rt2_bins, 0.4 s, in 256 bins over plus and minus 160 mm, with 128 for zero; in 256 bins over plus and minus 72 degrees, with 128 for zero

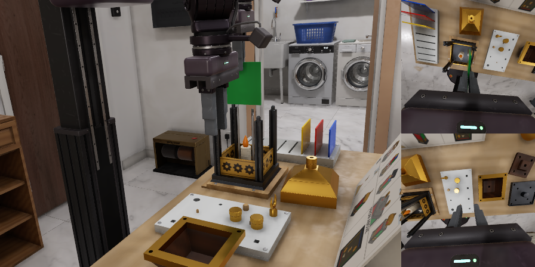R 492 -266 207, 0 0 -100, 0 -100 0, 28. L 437 -21 279, 0 0 -100, 8 -100 0, 3. Base. Camera 758 -798 376, -47 83 -29, 88 47 -6

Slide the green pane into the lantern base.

0 128 128 128 128 128 128 191 125 115 118 128 128 122 255 128 128 128
